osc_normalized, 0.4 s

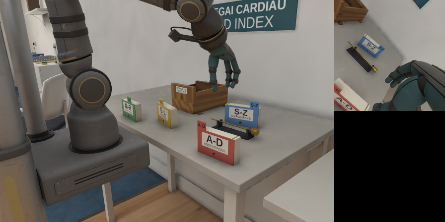R 314 -235 212, 0 0 -100, 100 5 0, 43, tips 13 13 104, 18 68 105, 3 69 105. Base. Camera -162 -651 344, 56 77 -30, 80 -60 -4

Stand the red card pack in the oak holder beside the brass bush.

[0.058, 0.055, -0.361, 0.001, 0.001, 0.012, -0.05, 0.001, -0.027, 0.000, 0.000, 0.008, 0.000, 0.000, -0.001, 0.000, 0.000, 0.000, 0.000]
